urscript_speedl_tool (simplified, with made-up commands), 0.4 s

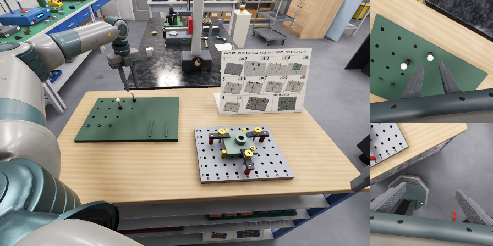R 429 349 126, 0 100 0, 86 0 -51, 128. L -259 459 708, 1 100 -1, 80 0 60, 38. Base. Head 31 45. Camera 573, 0 71 71, 100 0 0

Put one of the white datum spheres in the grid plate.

right: speedl(in_tool([0.000, 0.000, 0.000, 0.00, 0.00, 0.00]), a=5)
right: rq_move(0)
left: speedl(in_tool([0.010, -0.002, 0.017, 0.00, 0.00, -0.08]), a=5)
left: rq_move(180)
set_base([0.000, 0.000, 0.000])
set_head([0.00, 0.00])
